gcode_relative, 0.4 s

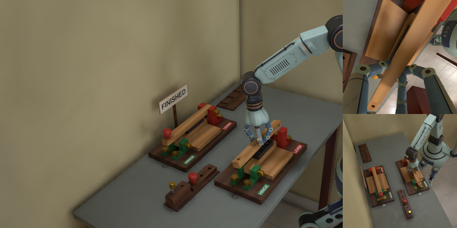R 358 11 152, -14 9 -99, -80 58 16, 19, tips 0 -30 146, 7 9 141, -5 9 142. Base. Camera 517 1391 1150, 11 -85 -52, -99 -7 -9

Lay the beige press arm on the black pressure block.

G91 G1 X-2.6 Y1.8 Z-9.9 A-5.7 B-7.9 C0.3 S4.4
